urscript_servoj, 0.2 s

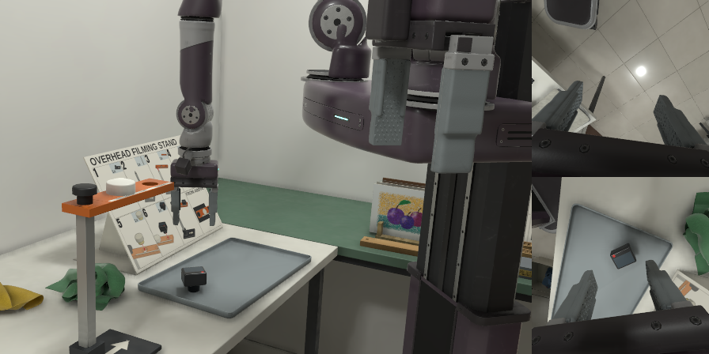R joints 24 32 64 84 0 1 79, 309 -300 960, -1 0 -100, 97 -23 -1, 65. L joints 55 12 9 117 1 42 -56, 251 457 1258, 0 -1 -100, 0 100 -1, 94. Torso joints 947. Base. Camera 492 868 1333, -27 -94 -23, -96 27 4
servoj([0.4231, 0.5556, 1.1196, 1.4607, -0.0071, 0.0130, 1.3818]) # right
rq_move(79) # right
servoj([0.9611, 0.2108, 0.1580, 2.0412, 0.0129, 0.7372, -0.9720]) # left
rq_move(0) # left
set_torso([0.947])
set_base([0.000, 0.000, 0.0000])

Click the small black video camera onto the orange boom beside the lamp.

servoj([0.4818, 0.7979, 1.0730, 1.3190, -0.0315, -0.0492, 1.2689]) # right
servoj([0.9612, 0.2230, 0.1361, 2.0545, 0.0118, 0.7335, -0.9713]) # left
set_base([0.000, 0.000, -0.0001])
